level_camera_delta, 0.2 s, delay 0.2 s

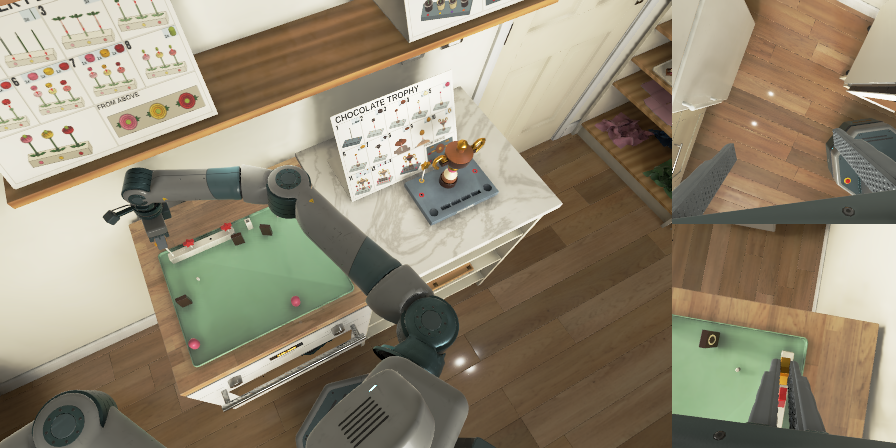R -507 1048 482, -18 98 -9, -47 -1 88, 11. L -662 992 -235, 0 100 0, 52 0 85, 128. Base. Camera 2063, -1 89 46, 100 2 0

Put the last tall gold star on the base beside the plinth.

R561496465499500500497 L500500500500500500500 B500500500
